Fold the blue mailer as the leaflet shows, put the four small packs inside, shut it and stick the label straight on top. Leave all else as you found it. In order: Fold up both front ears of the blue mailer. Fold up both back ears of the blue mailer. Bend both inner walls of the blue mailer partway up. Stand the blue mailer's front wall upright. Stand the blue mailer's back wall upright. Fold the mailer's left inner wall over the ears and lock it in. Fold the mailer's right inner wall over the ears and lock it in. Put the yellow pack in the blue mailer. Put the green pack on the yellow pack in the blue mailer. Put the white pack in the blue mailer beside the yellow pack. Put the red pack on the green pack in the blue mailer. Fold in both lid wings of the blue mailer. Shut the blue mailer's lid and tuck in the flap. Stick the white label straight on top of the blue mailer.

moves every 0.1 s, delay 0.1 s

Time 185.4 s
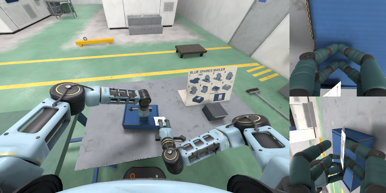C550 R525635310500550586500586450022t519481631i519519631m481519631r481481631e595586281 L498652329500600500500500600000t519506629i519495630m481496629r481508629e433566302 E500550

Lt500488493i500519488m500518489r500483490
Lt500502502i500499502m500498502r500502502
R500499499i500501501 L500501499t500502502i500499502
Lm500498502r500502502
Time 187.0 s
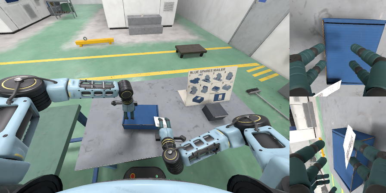C550 R525635310500550586500586450050t519469631i519535630m481530631r481470631e595586281 L474634328501600501500499600045t519531631i519469631m481469631r481531631e408554296 E500550

hold
Ri500497500
hold
hold
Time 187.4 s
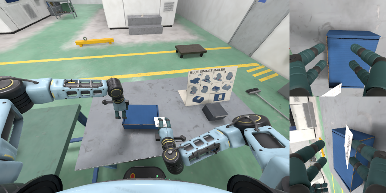C550 R525635310500550586500586450046t519469631i519531631m481530631r481470631e595586281 L466632327500600500500500600045t519531631i519469631m481469631r481531631e401552292 E500550

hold
L500499499
R499494500 L502502510t500495500i500505500m500505500r500495500
R498485502500502499500 L506508529500501500500
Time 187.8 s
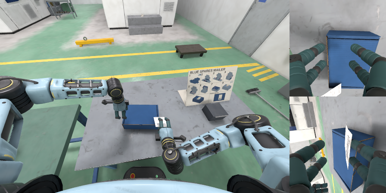C550 R525635310500550586500586450045t519469631i519530631m481530631r481470631e595586281 L465632327500600500500500600045t519531631i519469631m481469631r481531631e401552292 E500550

R495477505500503499500 L510514545i500505500m500505500r500495500
R490474509501504499500i500501500 L512518555500501500500t500495500i500505500m500506500r500495500
R483478515501503499500 L512517552i500505500m500506500r500495500
R474485523 L511513540501501500500t500496500i500505500m500506500r500495500
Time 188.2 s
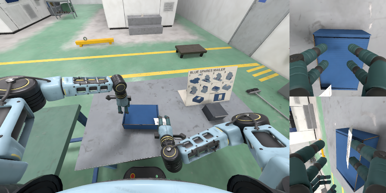C550 R524629311503550586499586450045t519469631i519530631m481530631r481470631e594585283 L468635338500600499501501600035t519525631i519474631m481474631r481526631e409555297 E500550

R467492528 L508510525t500496500i500505500m500506500r500495500
R462495531 L506506514t500496500i500505500m500506500r500495500
R460497532500500500500e465499517 L504504508t500496500i500505500m500506500r500495500
R459498533 L503502504t500496500i500505500m500506500r500495500
